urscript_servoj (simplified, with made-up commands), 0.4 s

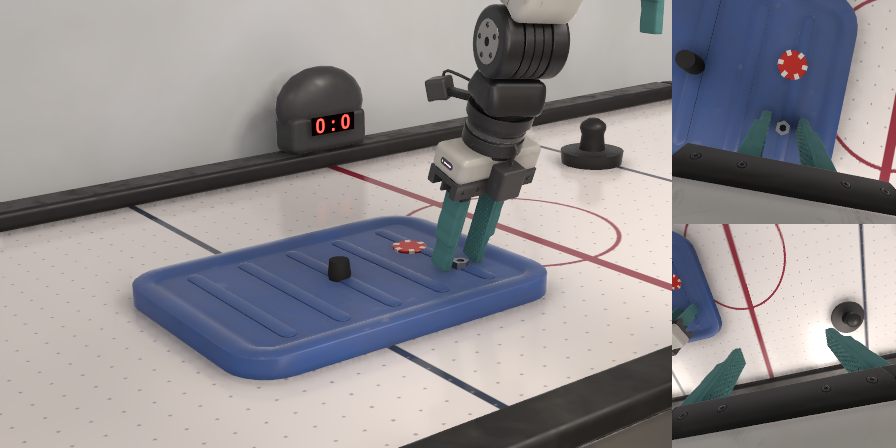R joints -5 34 -5 87 -8 60 5, 653 -165 279, 0 0 -100, 0 -100 0, 110. L joints -11 58 -10 93 -11 10 16, 727 105 36, 34 0 -94, 0 -100 0, 36. Camera -170 882 454, 79 -54 -31, -57 -82 -2
right: servoj([-0.0850, 0.5885, -0.0831, 1.5144, -0.1325, 1.0446, 0.0830])
right: rq_move(0)
left: servoj([-0.1849, 1.0065, -0.1792, 1.6286, -0.1943, 0.1798, 0.2756])
left: rq_move(172)

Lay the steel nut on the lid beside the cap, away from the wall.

left: rq_move(228)
